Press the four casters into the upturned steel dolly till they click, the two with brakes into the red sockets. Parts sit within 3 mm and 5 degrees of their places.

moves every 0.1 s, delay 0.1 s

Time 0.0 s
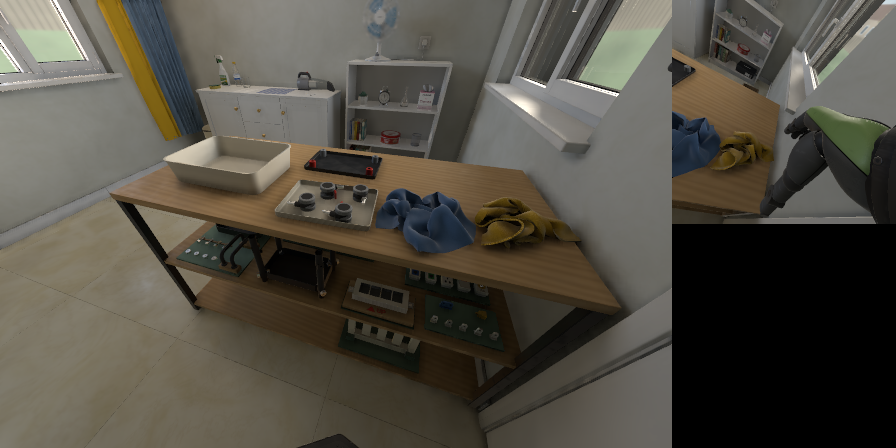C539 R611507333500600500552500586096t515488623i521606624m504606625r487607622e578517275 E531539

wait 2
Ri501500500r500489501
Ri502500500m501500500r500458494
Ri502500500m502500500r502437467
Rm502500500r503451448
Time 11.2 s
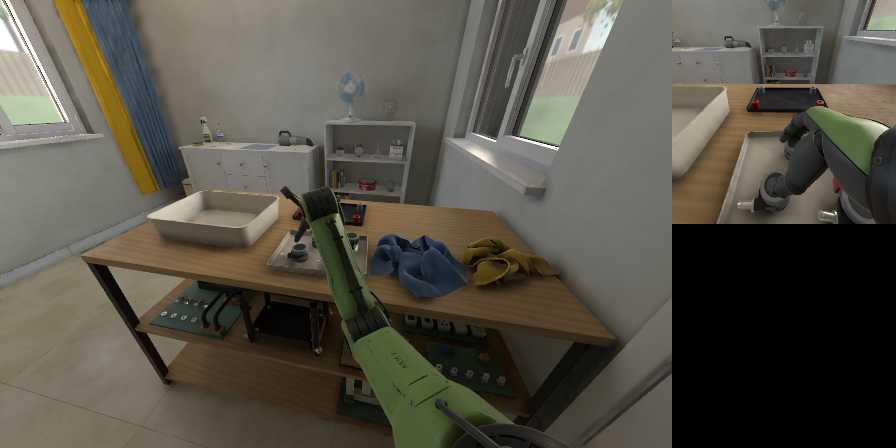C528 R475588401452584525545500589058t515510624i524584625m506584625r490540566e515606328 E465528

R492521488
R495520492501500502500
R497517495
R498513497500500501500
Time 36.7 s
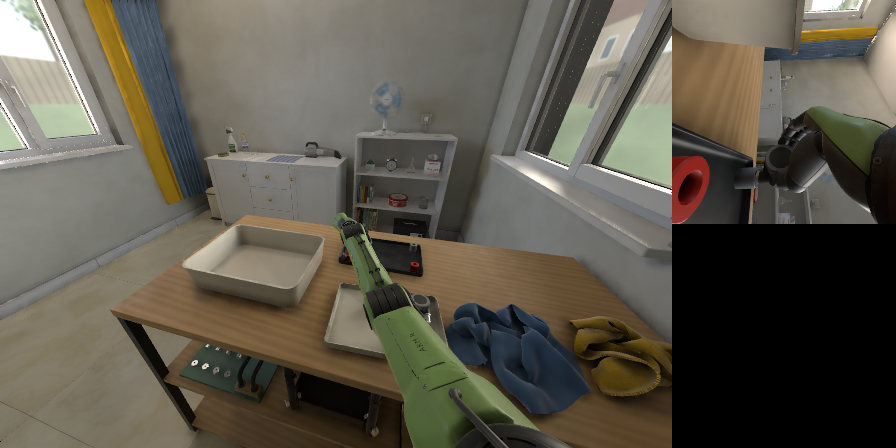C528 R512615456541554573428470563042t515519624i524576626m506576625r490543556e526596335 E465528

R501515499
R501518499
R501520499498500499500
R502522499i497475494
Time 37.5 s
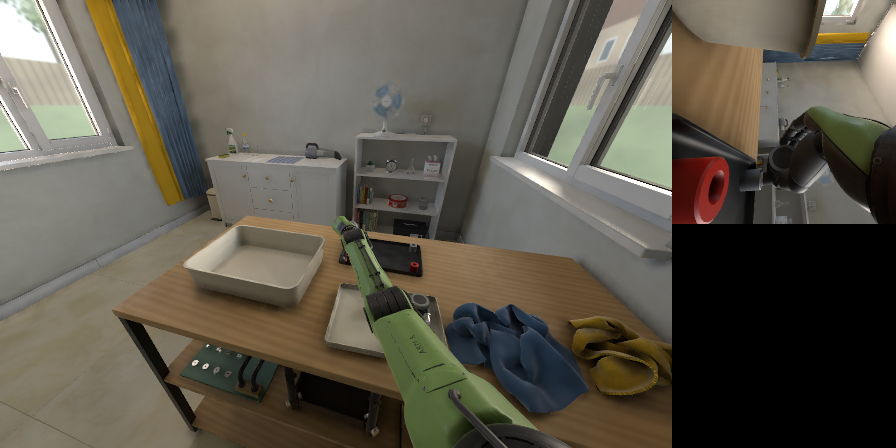C528 R512616456540552576428467561042t511520624i521577626m504578625r490543556e526598335 E465528

R502512500497500499500
R501502500499500499500
R500497501
R500494500500500500500
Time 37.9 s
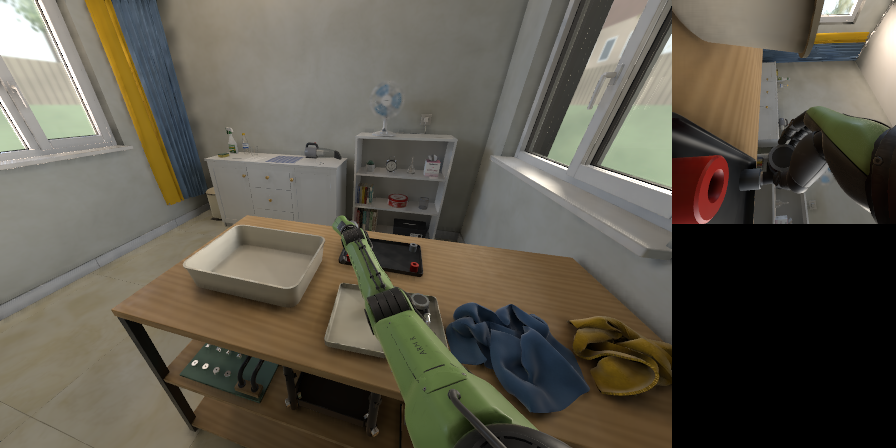C528 R512616455540552576428467561042t511521624i524577626m505578625r490543556e527599334 E465528

hold
R499496500
hold
hold
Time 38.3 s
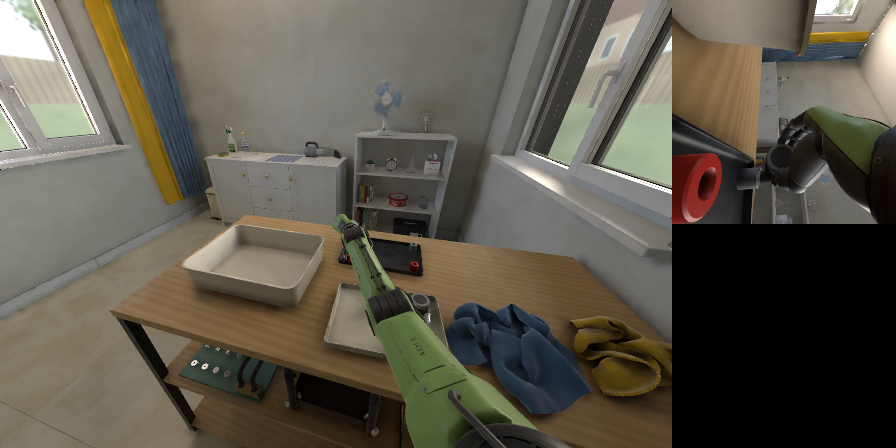C528 R512615455540552575428467561042t513520624i525576626m506577625r490543556e527599333 E465528

R500499499500500500500
hold
hold
hold
Rt504542484i497477494
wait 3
Rt504540486i496479495m500480494
Rt501520495i498490498m500490497
Rt500499500i501500500m500499500
Rt500499500i500502500m500502500
Rt500498500i500503500m500503500
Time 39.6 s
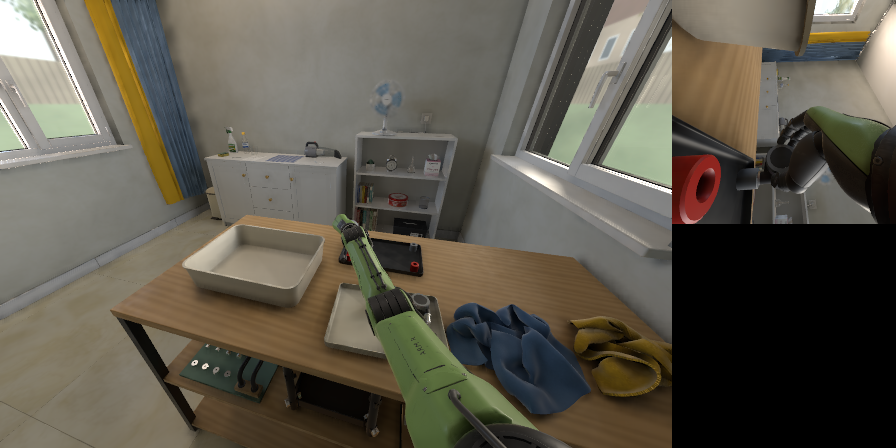C528 R512615455540552575428467561045t513517624i526577626m506578625r490543556e527599333 E465528

Rt500498500i500504500m500504500
Rt501491500i499507500m500508500r500499503
Rt501488500i499508500m500510500r500499505
Rt502492500i498505500m500505500r500499505
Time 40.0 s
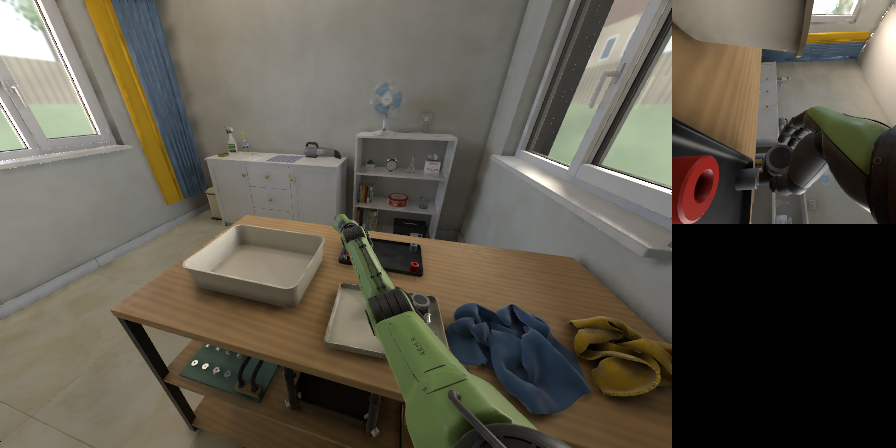C528 R512615455540552575428467561058t513511624i526583626m506585625r490542558e527599333 E465528

Rt501497500m501500500r500499505
Rm500498500r500499505
Rt500501500r500499504
hold
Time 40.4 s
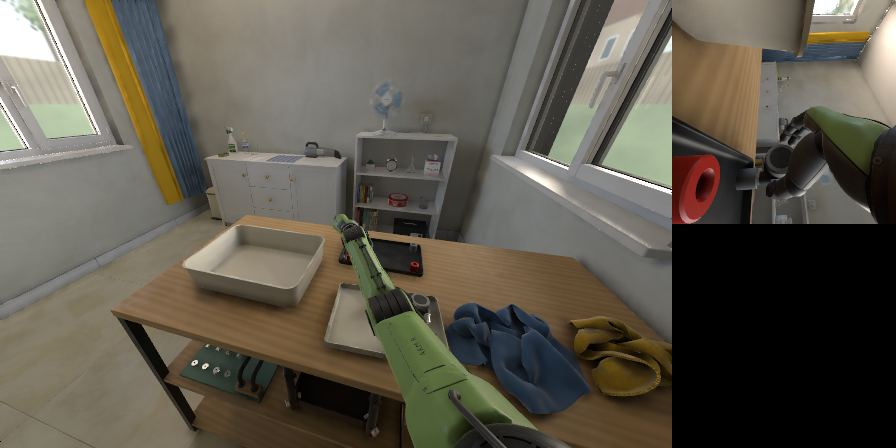C528 R512615455540552575428467561066t514506624i524587626m506587625r490541564e527599333 E465528

hold
R498489497
R498477495t501503500i500498499m500497500
R504466495501502500500t501507500i500499500
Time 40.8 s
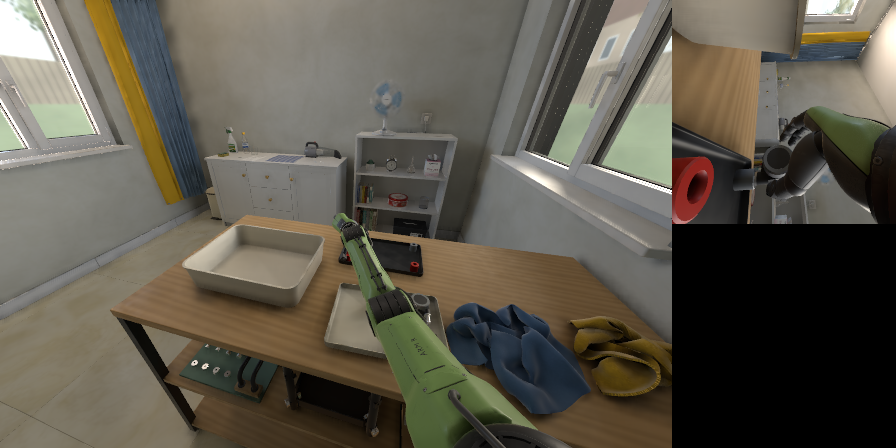C528 R511612454540552575428467561065t515507624i524587626m506587625r490540566e528599333 E465528

R513462497501504501500t501520499i499492500m500491499r500500498
R527456501502506503500t500501500i500498500m500499500r500500501
R537452503504508506500t500495500r500500501
R546451504506509508500
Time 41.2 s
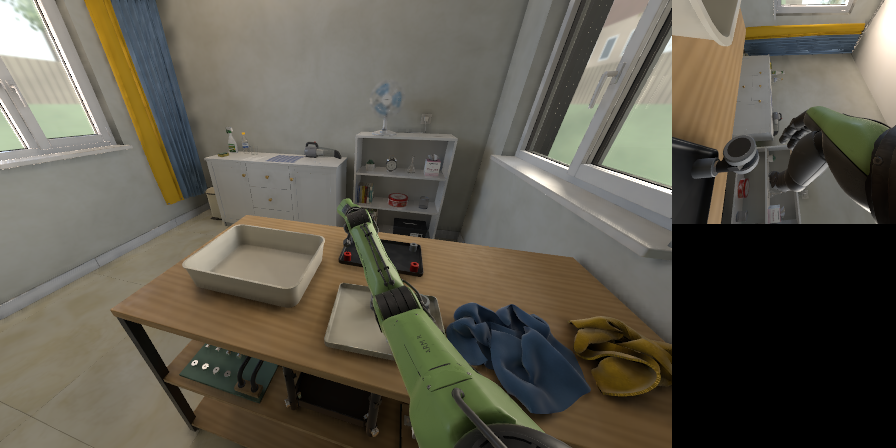C528 R519596454543552574433464565050t515517624i524582625m506582625r490540565e531598334 E465528

R551453503509509509500t500496500
R556458501512508510500
R559464499514507511500
R563471496516505512500
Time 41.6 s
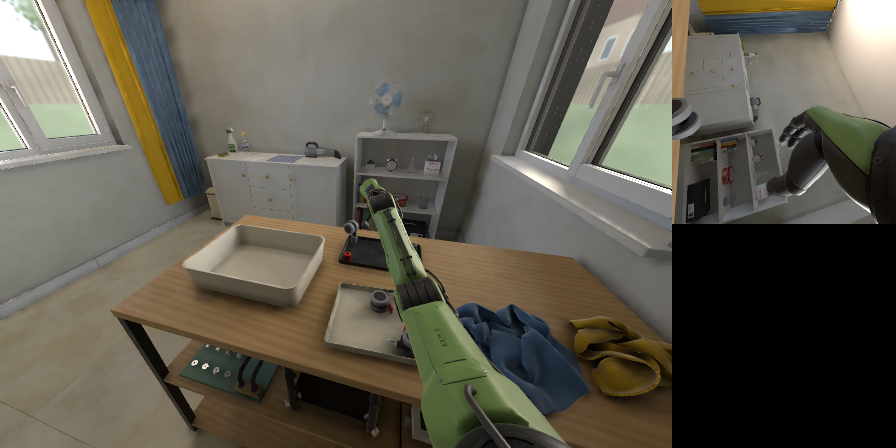C528 R540578455545548575447447566058t515510624i524583625m506584625r490540566e542592336 E465528

R566478492517502512500
R565488486517497512500
R562497481515491510500
R551507475509485507500
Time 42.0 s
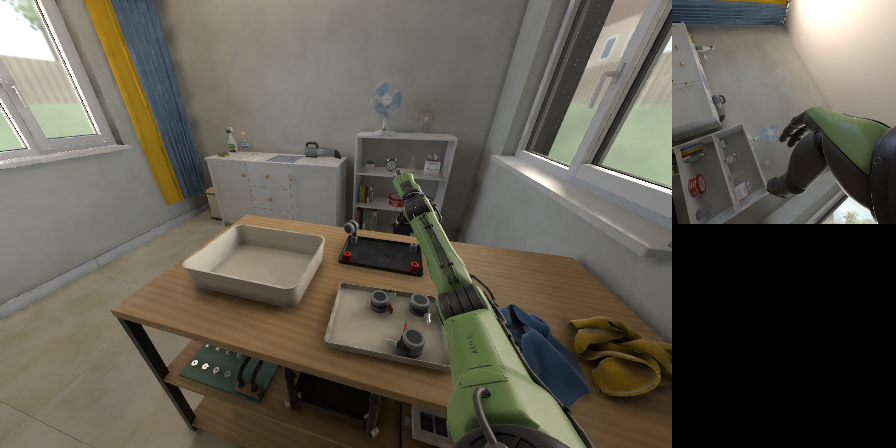C528 R566570451538536585458425551058t515510624i524583625m506584625r490540566e563592329 E465528

R538515472502480505500
R522521471494477503500
R512526471487476502500
R503528471482477500500
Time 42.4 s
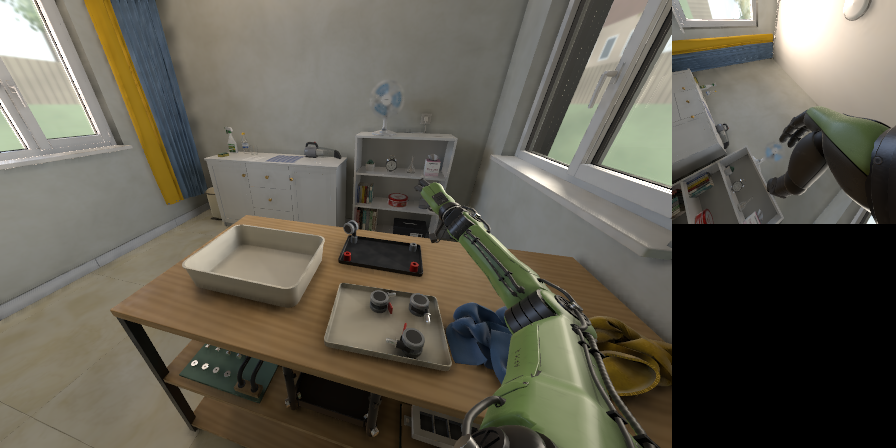C528 R578576440510538592450422537058t515510624i524583625m506584625r490540566e588584316 E465528

R497528471478479499500
R493526472476481498500
R491525471475482498500
R489522471474483497500
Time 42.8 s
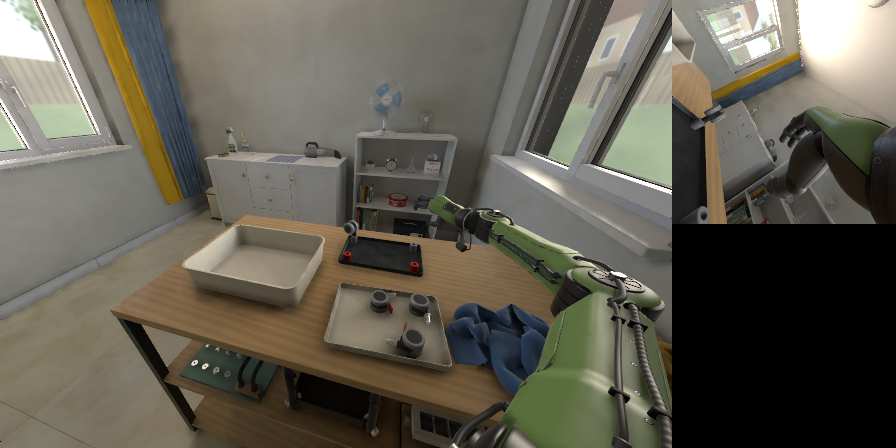C528 R576588428486563576437435542058t515510624i524583625m506584625r490540566e596567311 E465528

R488519470474484496500
R487515469473485496500
R487512468473485496500
R486508466474485495500
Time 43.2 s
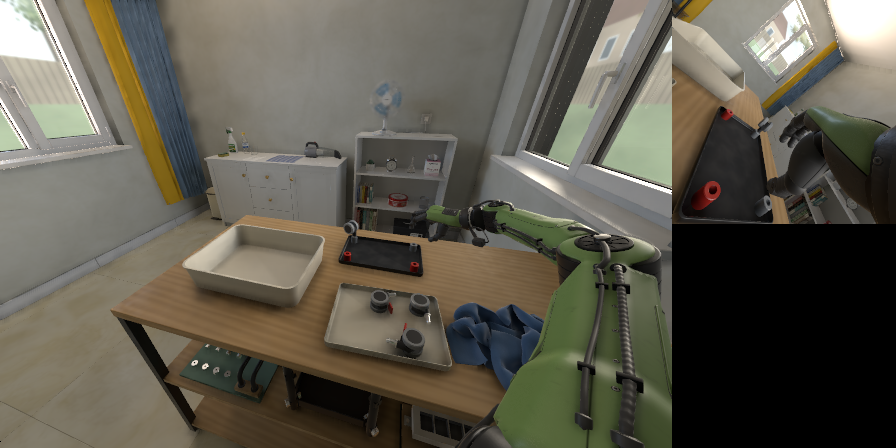C528 R571597414476587544424455547058t515510624i524583625m506584625r490540566e593554314 E465528

R486505465474485495500
R486501463474485495500
R486499462474485495500
R486498460474484495500
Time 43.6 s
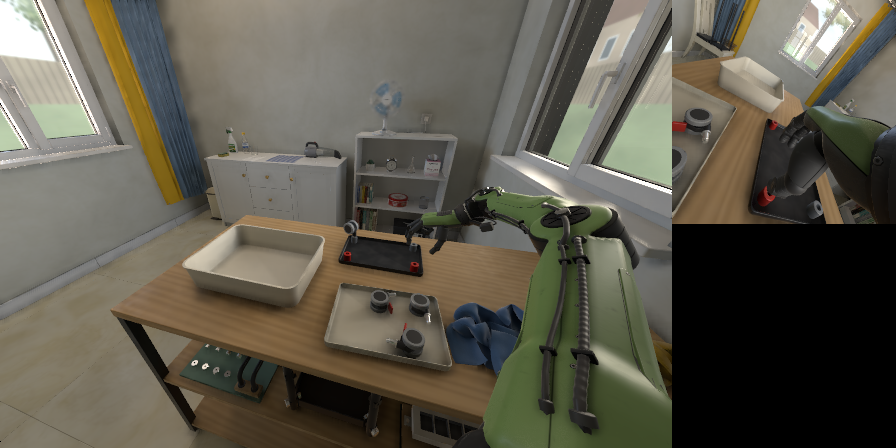C528 R565599398477597504412477542058t515510624i524583625m506584625r490540566e586546320 E465528

R487498460475484496500
R489499463477486497500
R492501467479488497500
R494502473483491498500
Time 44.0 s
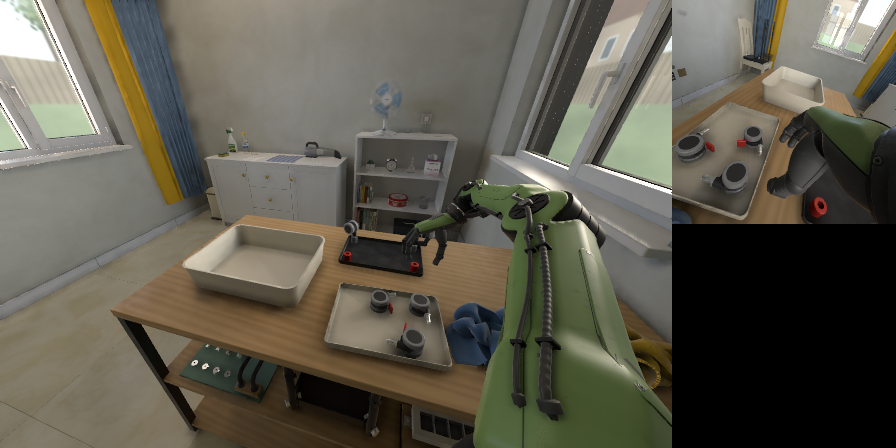C528 R560599382486593468404495528058t515510624i524583625m506584625r490540566e578543325 E465528

R496503480487494498500
R498502489493497499500
R499501496
hold
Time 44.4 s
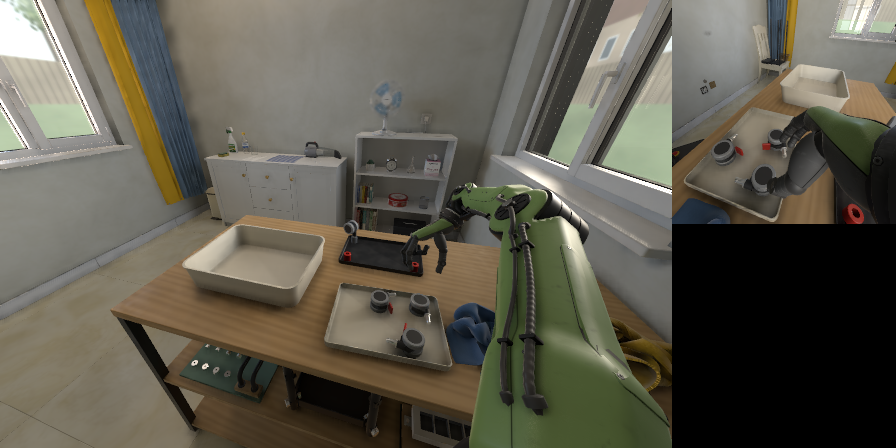C528 R559600374491588453402501521058t515510624i524583625m506584625r490540566e574543327 E465528

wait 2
R500504500e500505500
R500512499e500513500
R500520499e500520500
R500524500e500522500
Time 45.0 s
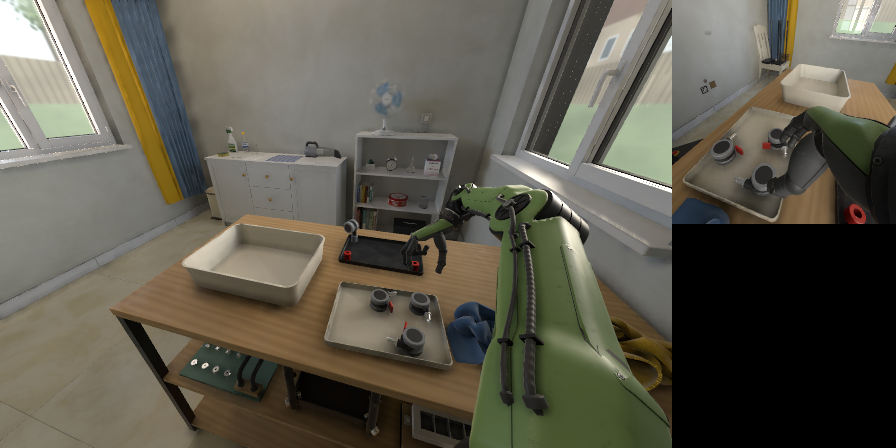C528 R559600374491588453402501520058t515510624i524583625m506584625r490540566e575543327 E465528

R500522500e500522500
R500515500e500518500
Re500509500
R499500500500500500500
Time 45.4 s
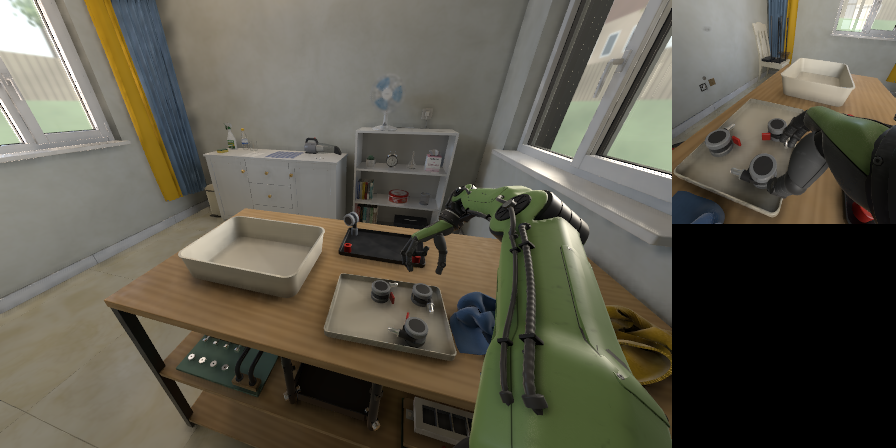C528 R559600374491588453402501521058t515510624i524583625m506584625r490540566e575543327 E465528

hold
hold
R500501500
hold
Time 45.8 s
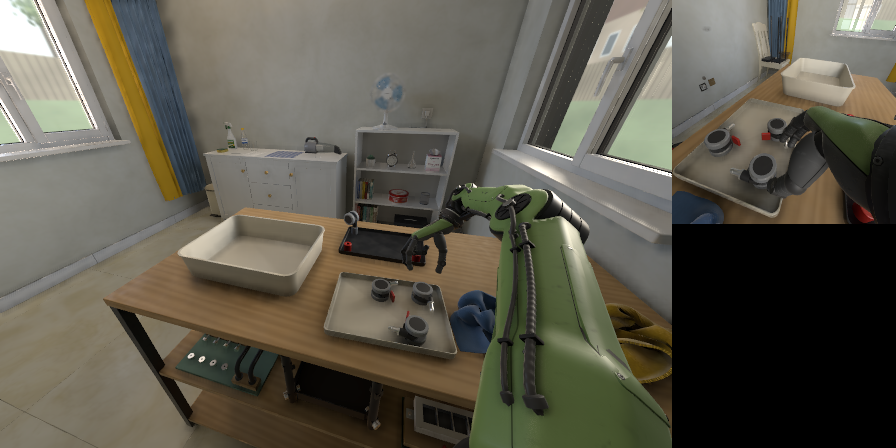C528 R559600374491588453402501521058t515510624i524583625m506584625r490540566e575543327 E465528

hold
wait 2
R499504494497500501500
R497509488494499502500
R497514484492499502500
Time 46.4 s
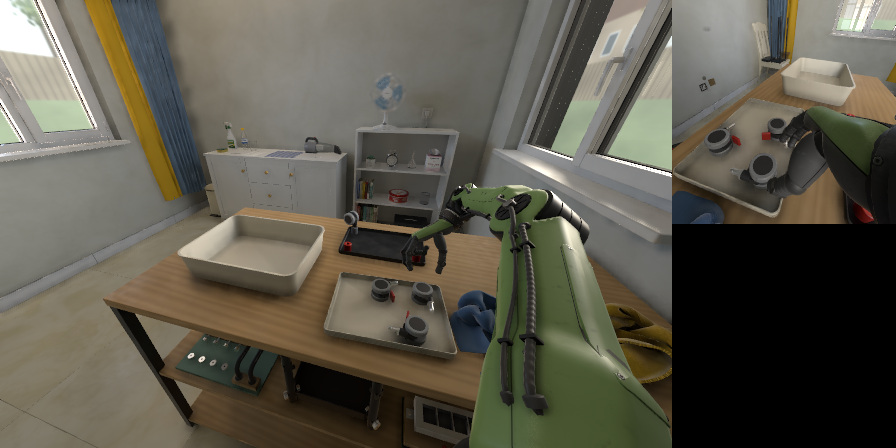C528 R559600373490587452402500521058t515510624i524583625m506584625r490540566e575543327 E465528

R497517485493499502500
R497517488495499501500
R498515493
R499513496
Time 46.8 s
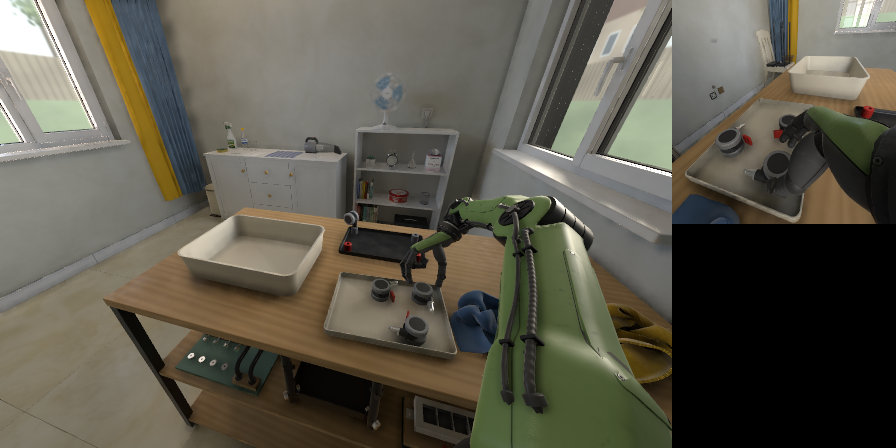C528 R558607367489582443402500519058t515510624i524583625m506584625r490540566e576546327 E465528

R500510498501500500500
R500506500
hold
hold
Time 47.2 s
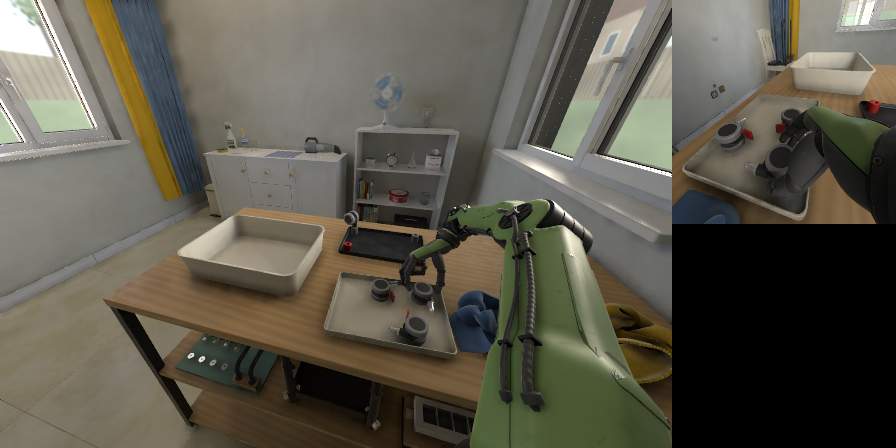C528 R557611366489582444402500519058t515510624i524583625m506584625r490540566e577547327 E465528

Rt500505500i500496500m500496500
Rt500506500i500495500m500495500
Ri500495500m500495500
Rt500504500i500495500m500495500
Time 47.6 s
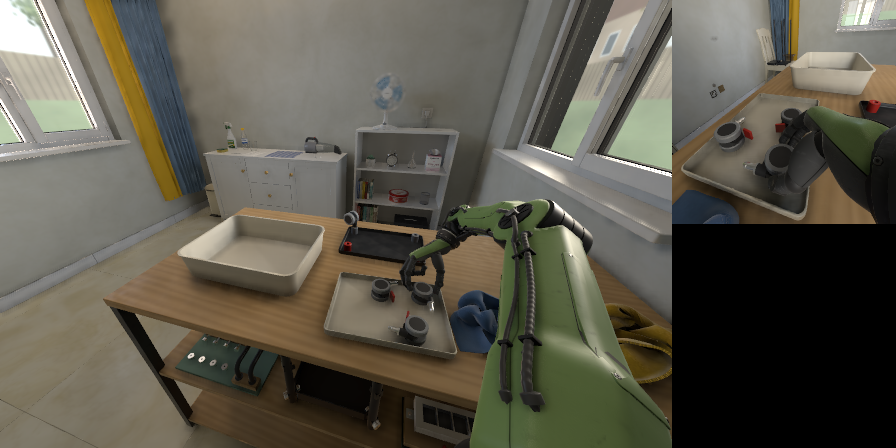C528 R557611366489582444402500519050t515515624i524579625m506580625r490540566e577547327 E465528

Rt500504500i500495500m500495500
Rt500499500i499500500m500495500
Rt500507499i499497499m500498499
Rt501521496i499491498m500492497r500500497
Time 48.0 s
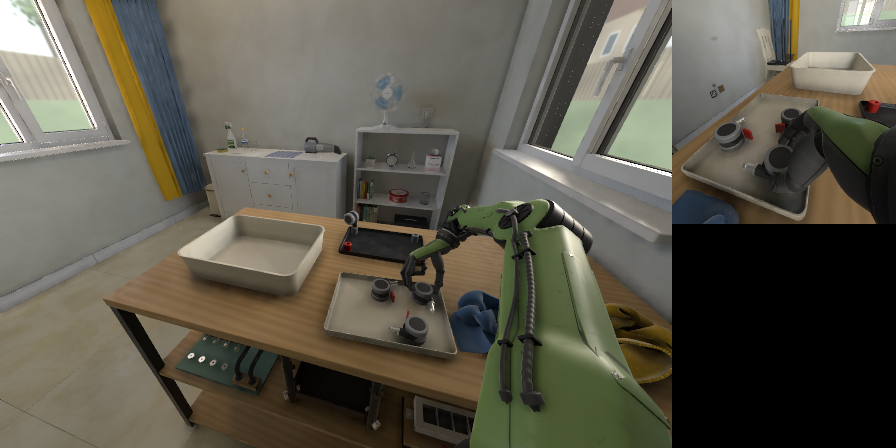C528 R557611366489582444402500519047t515515624i523577625m506576626r490540566e577547327 E465528

Rt503534491i499484497m500487495
Rt503535490i499483497m500484495r500500497
Rt503535489i498481496m500483495r500500497
Ri498481496
Rr500500497
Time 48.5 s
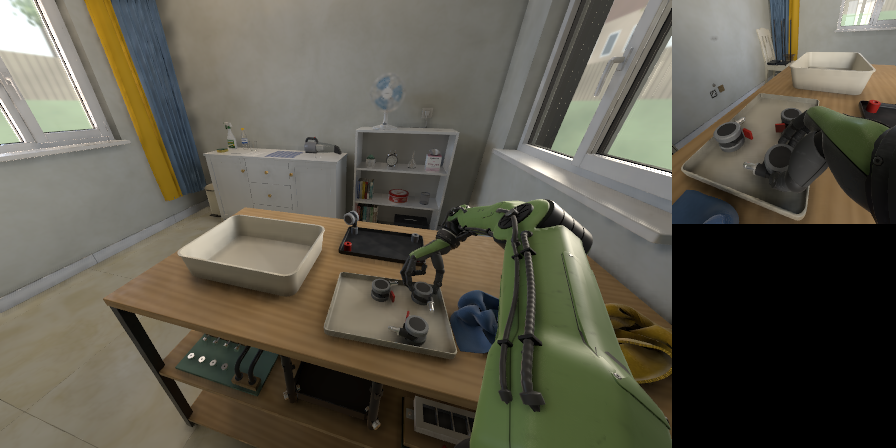C528 R557611366489582444402500519042t515518624i524576625m506576625r490541562e577547327 E465528

Rr500500497
hold
R500498500r500501497
R500489500498500501500
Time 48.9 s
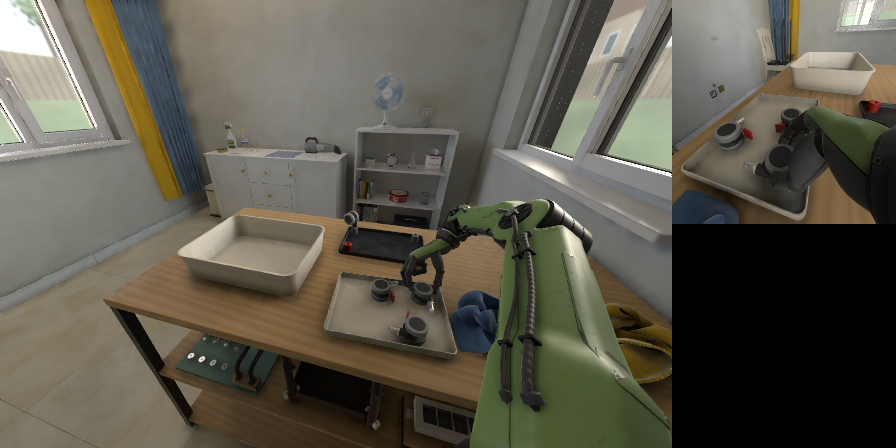C528 R557611366489582444402500519042t515518624i524576625m506576625r490541559e577547327 E465528

R499477501497500501500
R499466508500501500500r500501499
R498461517505501498500
R500463531514503494500
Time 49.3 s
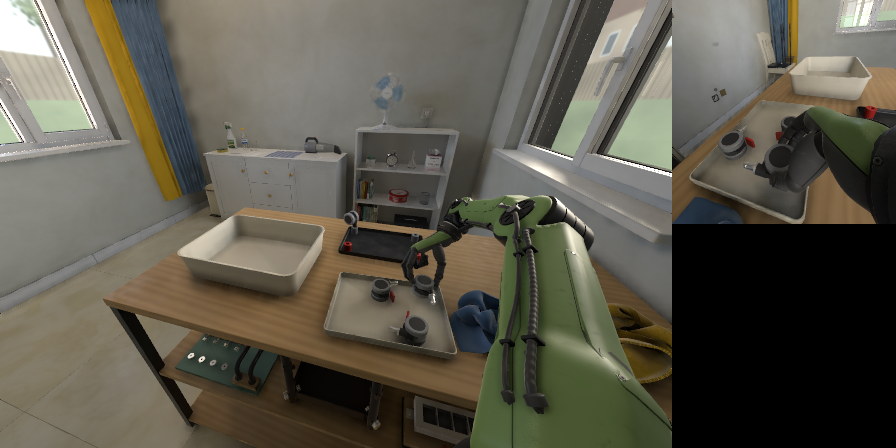C528 R557603368488581442402500519042t515518624i524576625m506576625r490542556e576545327 E465528

R502470542521504492500
R505480548525505491500
R506489549527504491500
R507495550528504491500
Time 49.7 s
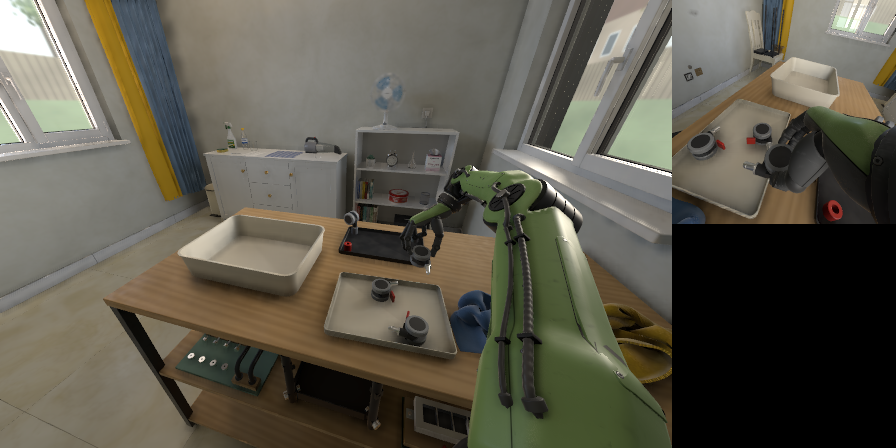C528 R559591384495594466403504525042t515518624i524576625m506576625r490542556e571539328 E465528

R507497550528504491500
R507498549528504492500
R506497549529504492500
R505496548529504492500
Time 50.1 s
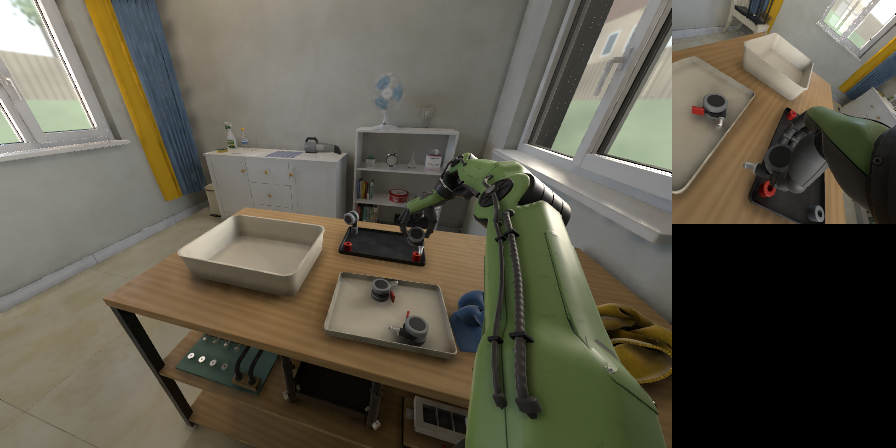C528 R562589408507599509406504533042t515518624i524576625m506576625r490542556e568537329 E465528

R505495546529504492500
R505496543529505491500t504535489r500501500
R506499540528506490500e506497496
R507504535527506488500e506504496
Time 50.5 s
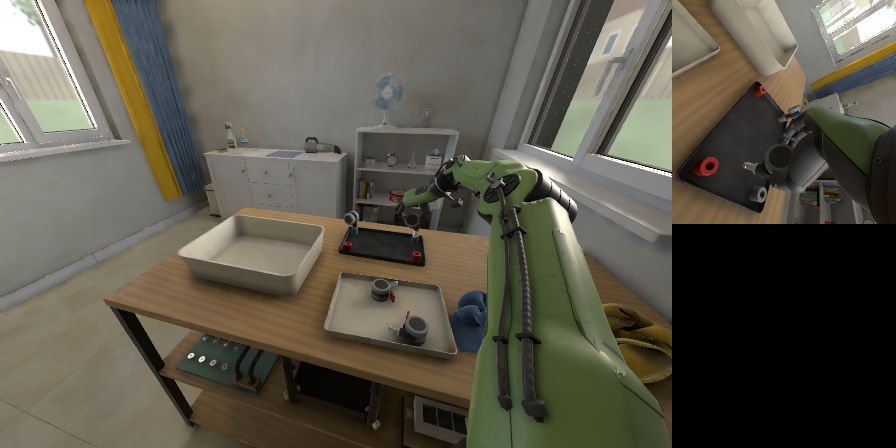C528 R564588425518589541408501539042t515518624i524576625m506576625r490543556e569536328 E465528

R508511528524507487500
R508513520521507487500
R506515510517507489500
R503514503512506492500
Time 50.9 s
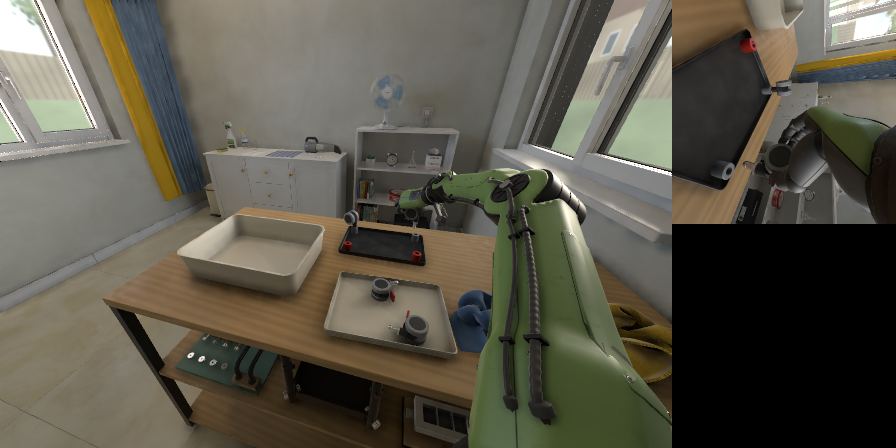C528 R568589438537567565412502548042t516518624i524576625m506576625r490543556e570536327 E465528

R501512500507504494500
R500507499503502497500
hold
hold
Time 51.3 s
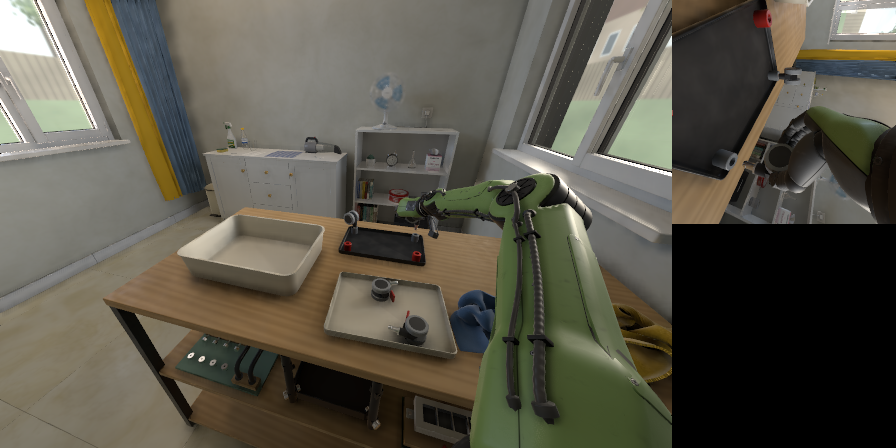C528 R570593439546555570416504553042t516518624i524576625m506576625r490543556e572537327 E465528

hold
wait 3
R501502500499500500500
R501505500497500499500
R501507501497501499500
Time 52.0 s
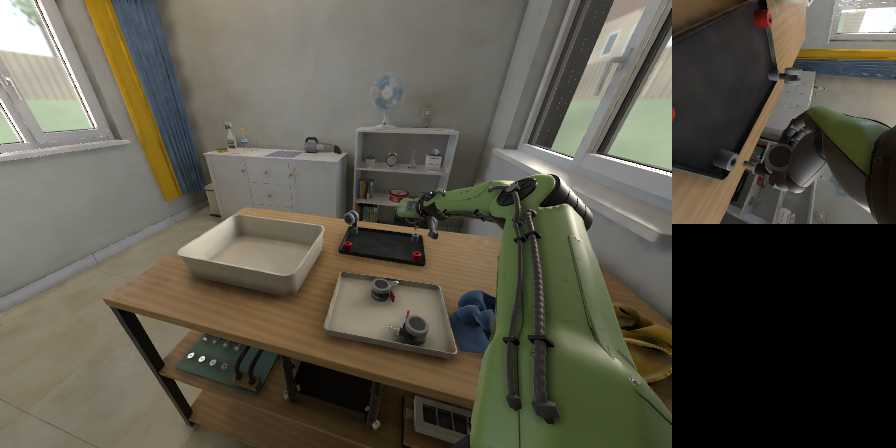C528 R570594439546556569416504553042t516518624i524576625m506576625r490543556e572537327 E465528

R500507501
R499506501500502500500
R499506500500503500500
R500506500
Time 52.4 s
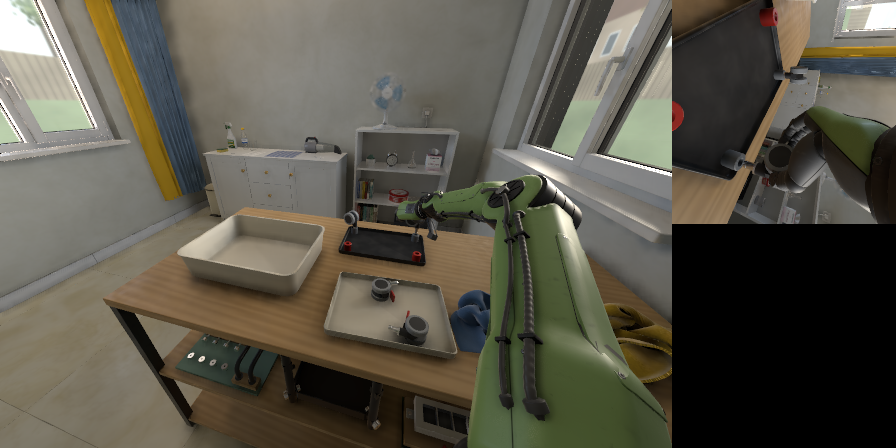C528 R570597440548557567417506555042t516518624i524576625m506576625r490543556e570538328 E465528

R500506500500502500500
R500505501500502500500
R499505501500502500500
hold
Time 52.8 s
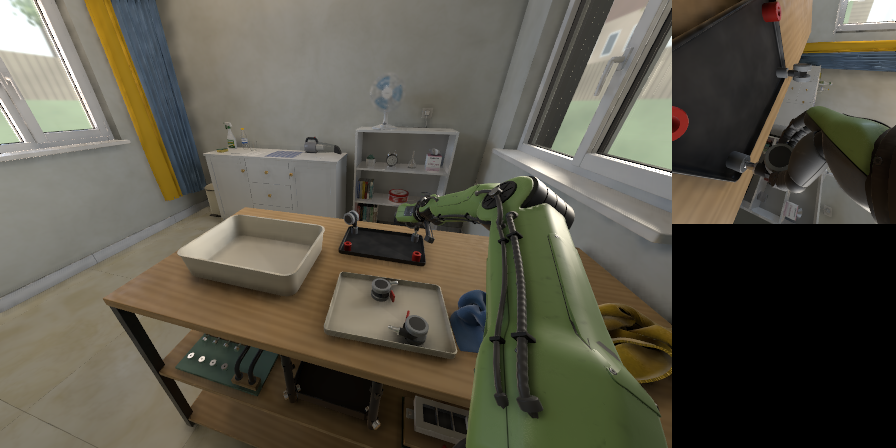C528 R570599440550557565418506557042t516518624i524576625m506576625r490543556e569539329 E465528

hold
hold
R500503500500501500500t503539487i498479495m499481494
R500506500500502500500t504541485i498477495m499480494
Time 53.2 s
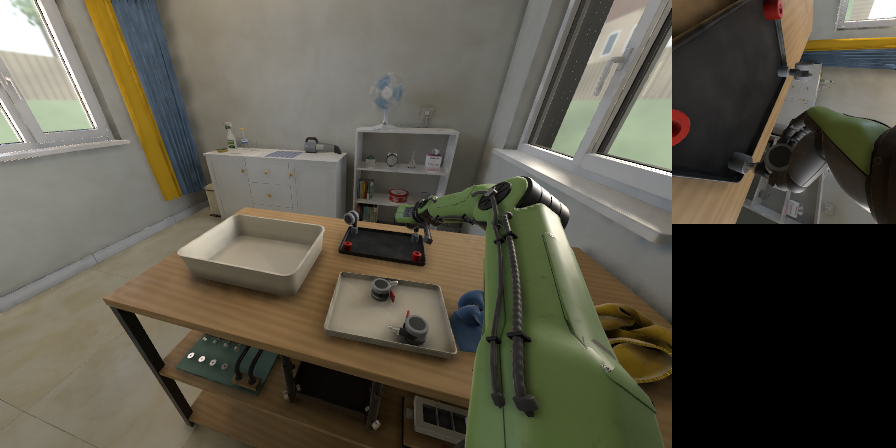C528 R570600440551557565419506558042t516518624i524576625m506576625r490543556e568539330 E465528

R499507500500503500500t504542484i498477494
R499507501500503500500m500480493
R500508500500503500500
R501509500
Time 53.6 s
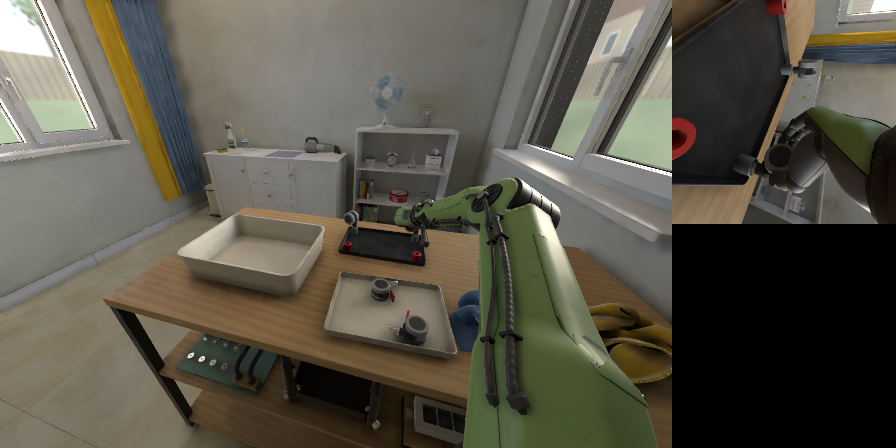C528 R570603440553557563421506561042t516518624i524576625m506575625r490543556e566540331 E465528

R501510499500502500500
R502513499499502500500
R503515499499502500500
R503516499498502500500
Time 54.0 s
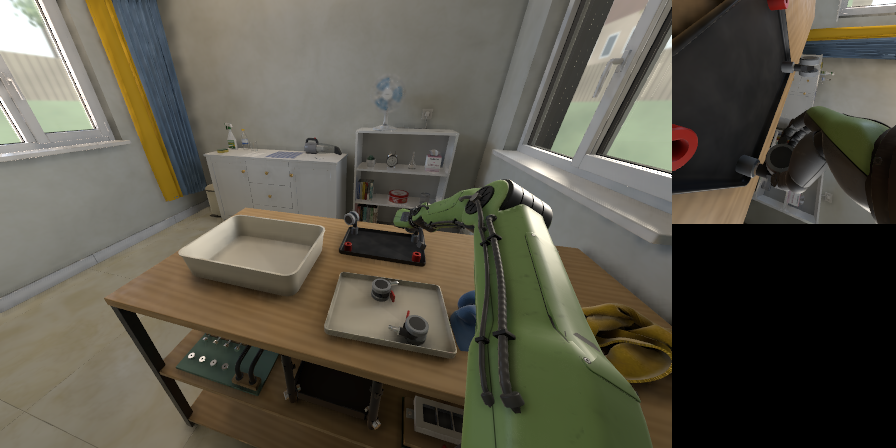C528 R570604441555556562423505564042t513519624i524575625m506576625r490543556e565541333 E465528

R504518499498502500500
R504520499
R504519499497501500500
hold
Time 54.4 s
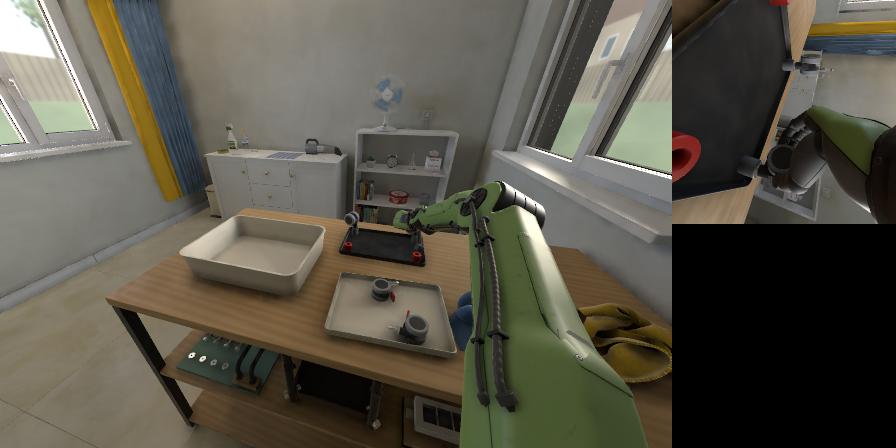C528 R570605442557554561425504566041t510518624i524574625m505576624r490543556e564542334 E465528

R505518499
hold
R505517499
R503510499497498500500
R502502499499497500500
R501498499500497500500
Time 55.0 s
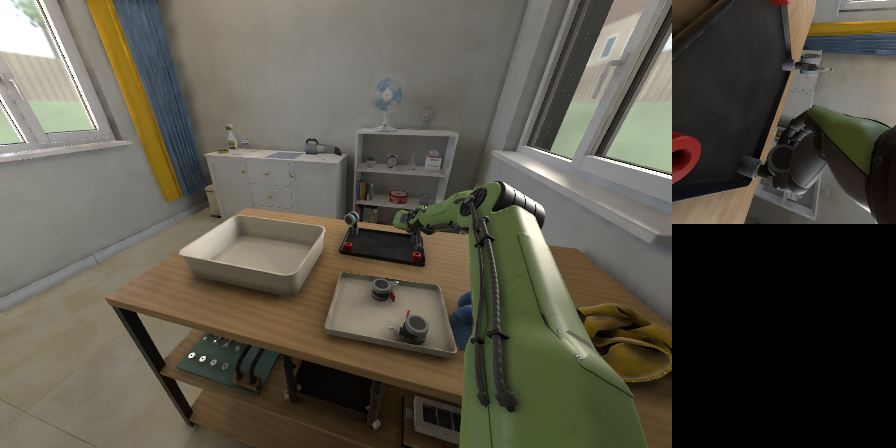C528 R570605441557554562425504566041t511518624i524574625m505576624r490543556e564541334 E465528

R500496498500498500500t507543485
R500496499
R500497499500499500500
Rt504542484m499479493
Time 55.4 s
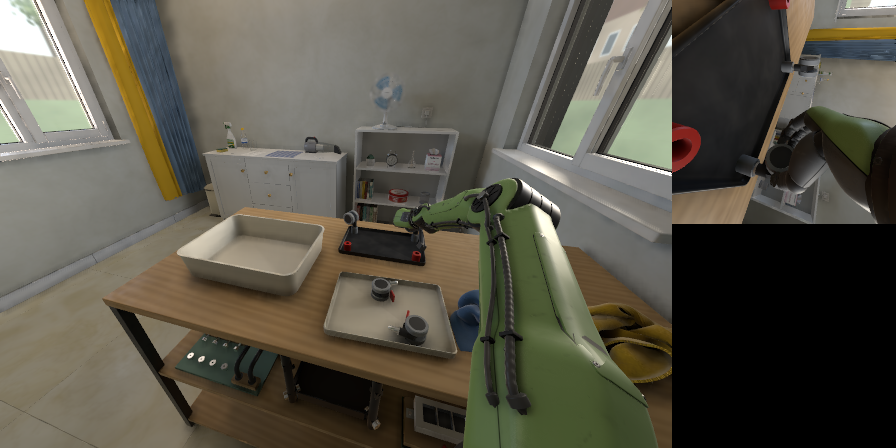C528 R570604440555554563423504563042t514518624i525575625m506576624r490543556e566540331 E465528

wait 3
R500496499
hold
Rt503542484
hold
R499496499
R500499499500500500500
Rt502542484
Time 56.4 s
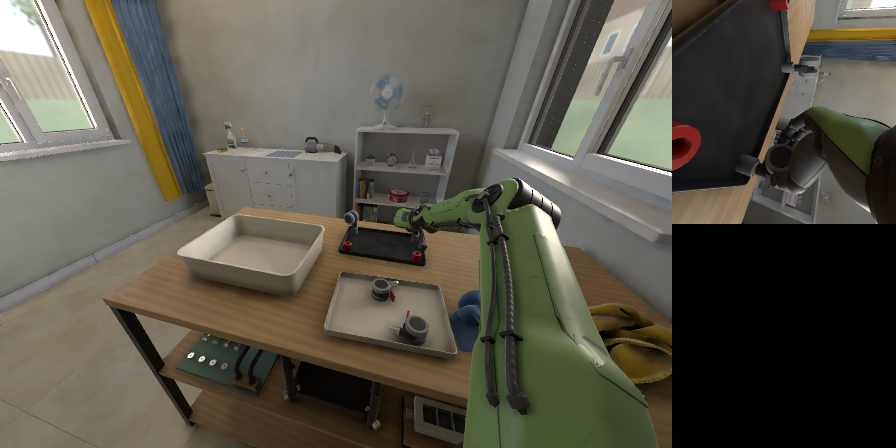C528 R570604440555554563423504563042t514518624i525575625m506575625r490543556e566540331 E465528

hold
hold
R500500500
hold
hold
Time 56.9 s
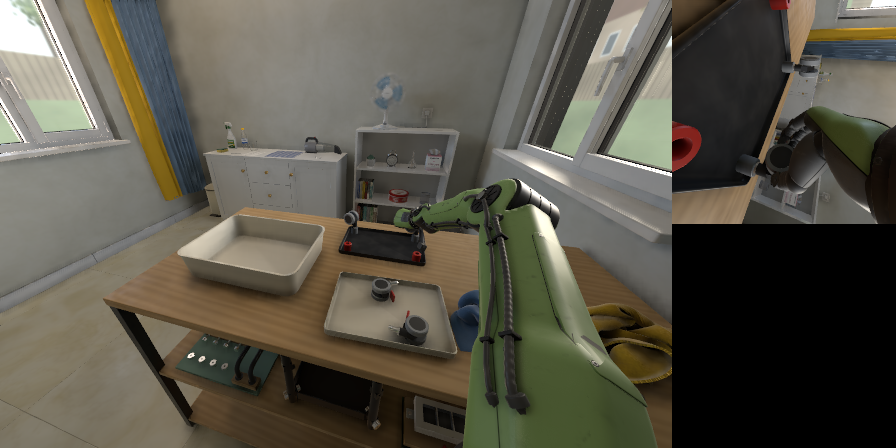C528 R570604440555554563423504564042t513518624i525575625m505576624r490543556e566540331 E465528

hold
Rt501540486i497479495m500480494
Rt500520496i498490498m500490498
Rt500499500i500501500m500499500
Rt500498500i500501500m500501500
Rt500498500i500503500m500503500
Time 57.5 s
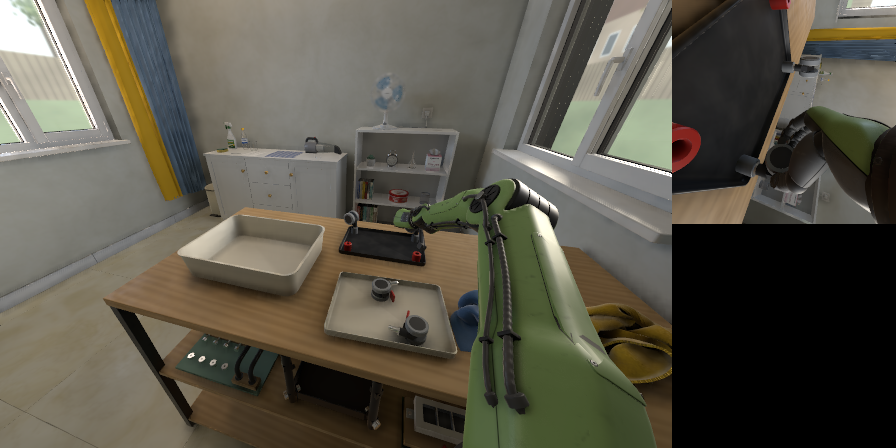C528 R570604440555554563423504564045t513516624i525576625m505576625r490543556e566540331 E465528

Rt500498500i500503500m500504500
R500500499500500500500t500491500i500508500m500509500r500499503
Rt501490500i499510500m501510500r500499505
Rt501493500i499507500m501505500r500499505
